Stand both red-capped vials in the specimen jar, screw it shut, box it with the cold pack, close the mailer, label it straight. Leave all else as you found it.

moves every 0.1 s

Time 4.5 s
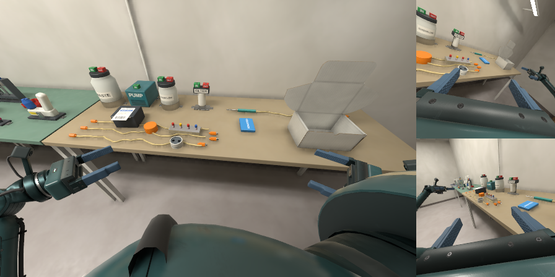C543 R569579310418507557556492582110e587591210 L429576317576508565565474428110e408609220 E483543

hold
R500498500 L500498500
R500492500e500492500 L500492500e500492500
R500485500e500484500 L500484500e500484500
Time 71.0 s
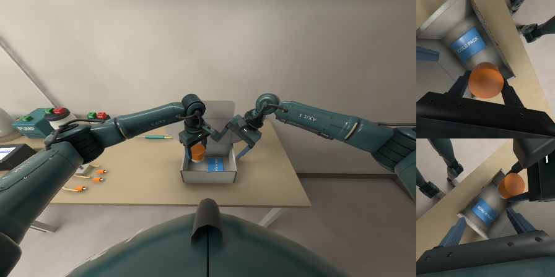C545 R515601339446584490429462560090e601554295 L484611344500600500428499431064e418560309 E500545

R518477500489523522500
R520479503489523522500
R521480506489523522500
R522483510489522522500
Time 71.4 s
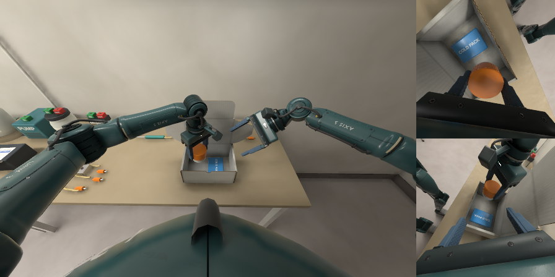C545 R523592341421561501468457584090e613557281 L485611344500600500428500431064e419560309 E500545

R525486513489522521500
R528490518489523522500
R530494523489523522500e511505477
R534500529489523522500e506509483
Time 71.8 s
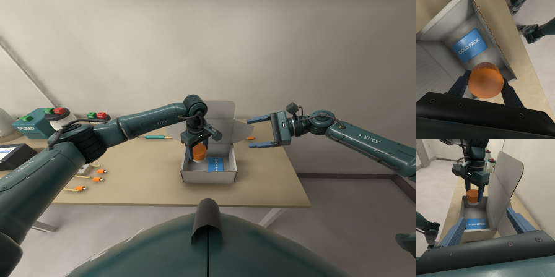C545 R534587348409536522510468594090e619559270 L485611344500600500428500431064e419560309 E500545

R535504534490522521500
R535510538490520519500
R533515539492517516500
R530519539493514513500
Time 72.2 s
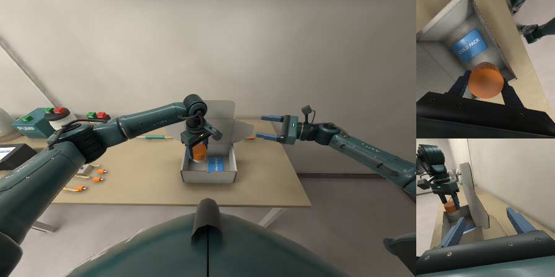C545 R549591363412516545544489589090e617566268 L485611344500600500428500431064e419560309 E500545

R526520535495511510500
R519516527497508507500
R513512519498505504500
R506506510499502502500
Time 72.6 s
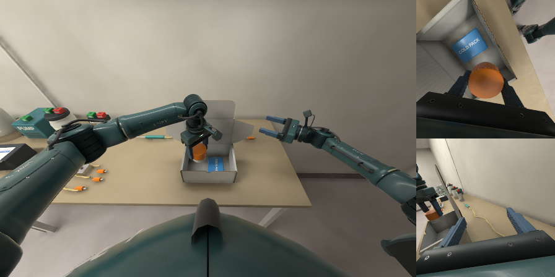C545 R558598375417509555555499584090e611573273 L485611344500600500428500431064e419560309 E500545

hold
hold
hold
hold
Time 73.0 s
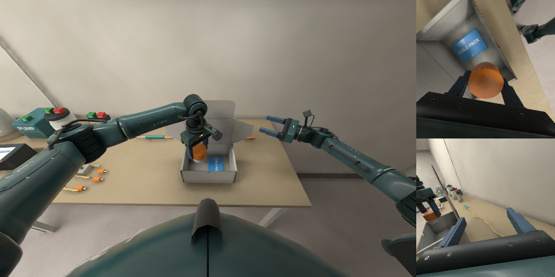C545 R558598376417508555555500583090e610573274 L485611344500600500428500431064e419560309 E500545

L499511500
L498525500
L498540500500499500500
L499547501
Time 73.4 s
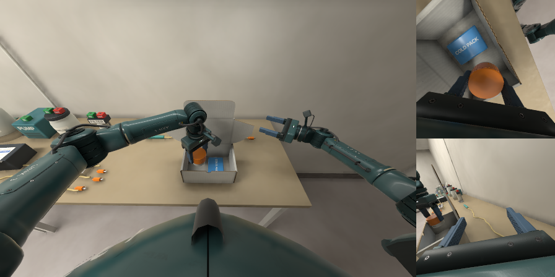C545 R558598376417508555555500583090e610573274 L484618344500600500428500431064e419564307 E500545

L500547500
L500541500
L500529500
L501519500
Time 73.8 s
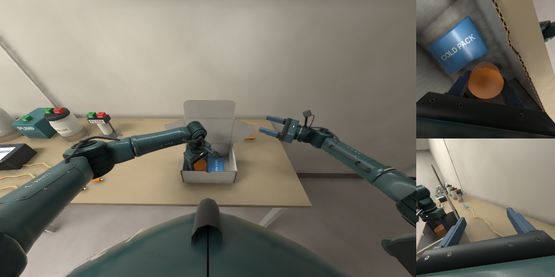C545 R558598376417508555555500583090e610573274 L484638344500600500428499430064e422571305 E500545

L500509500
hold
hold
R492500505 L500506500
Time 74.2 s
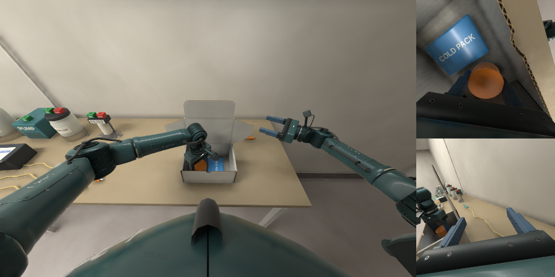C545 R558598376417508555555500583090e610573274 L484639344499600500428499431064e422571305 E500545

R483498509500499500500 L500507500
R474497514500498500500
R471498513499497500500
R476499500499494500500
